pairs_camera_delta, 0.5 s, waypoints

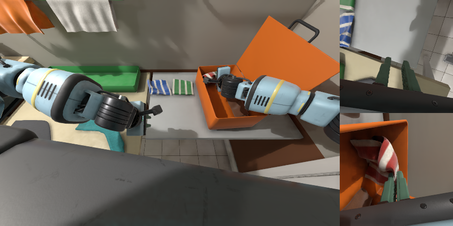R 264 -217 628, 9 -55 83, -19 -83 -53, 4. L -92 35 475, 19 16 97, 2 99 -17, 23. Base. Head 9 57. Camera 1306, 0 -54 -84

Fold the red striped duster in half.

R: position x=+0 y=+32 z=+10 rotation rx=-3.6 ry=-1.1 rz=+3.4 grip=-1 | L: position x=+0 y=+0 z=+0 | head pan=+0.0 tilt=-0.1
